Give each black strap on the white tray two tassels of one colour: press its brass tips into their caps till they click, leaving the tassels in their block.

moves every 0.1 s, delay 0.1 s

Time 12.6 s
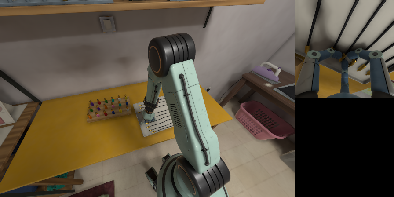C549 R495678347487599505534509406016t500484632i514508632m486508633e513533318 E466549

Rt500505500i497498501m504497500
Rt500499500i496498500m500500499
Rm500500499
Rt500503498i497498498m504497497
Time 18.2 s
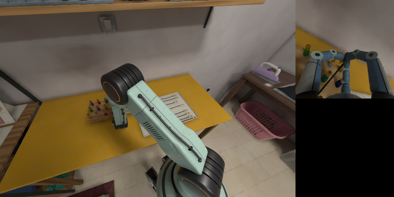C549 R440639381471504596596495529004t500489632i508506632m495508632e479553310 E466549

hold
hold
hold
hold
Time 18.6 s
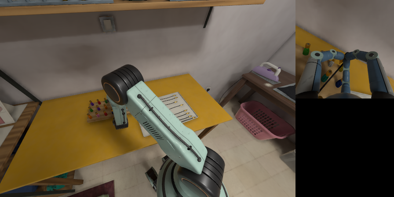C549 R440639381471504596596496529004t500489632i508506632m495508632e479553310 E466549

hold
hold
R498507499499500503500
R496513498499500505500
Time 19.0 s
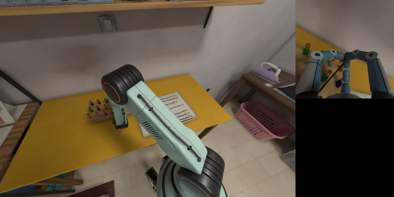C549 R440639381471504596596496529004t500489632i508506632m495508632e478554310 E466549

R496518498500500504500
R499520499
R500517500
R500510500
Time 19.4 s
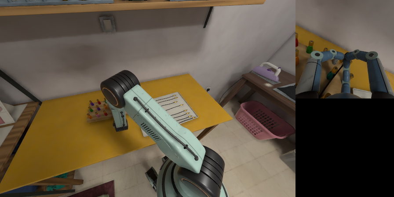C549 R439646380471503596596501529004t500489632i508506632m495508632e475560311 E466549

R500505500
hold
hold
hold
